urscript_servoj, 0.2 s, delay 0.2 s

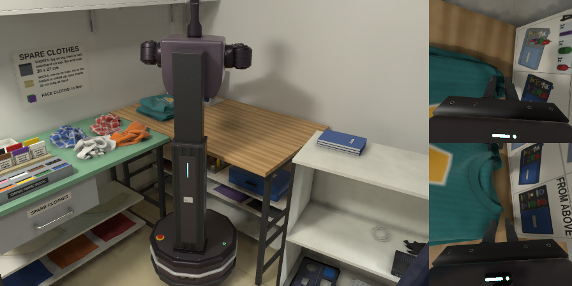R joints 84 -5 -122 53 -34 -8 92, 660 87 874, 49 24 -84, 80 -50 33, 20. L joints 71 6 -68 8 -42 -26 -45, 771 258 871, 45 16 -88, 80 -51 32, 18. Torso joints 790. Base. Camera -1660 -290 1661, 90 10 -43, 12 -99 2
servoj([1.4697, -0.0793, -2.1366, 0.9331, -0.5916, -0.1318, 1.6070]) # right
rq_move(209) # right
servoj([1.2457, 0.0960, -1.1952, 0.1412, -0.7305, -0.4471, -0.7937]) # left
rq_move(213) # left
set_torso([0.790])
set_base([0.000, 0.000, 0.0000])

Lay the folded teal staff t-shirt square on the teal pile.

servoj([1.4688, -0.0800, -2.1378, 0.9298, -0.5901, -0.1296, 1.6062]) # right
servoj([1.2485, 0.0964, -1.2106, 0.1447, -0.7334, -0.4384, -0.7802]) # left
set_base([0.000, 0.000, -0.0002])
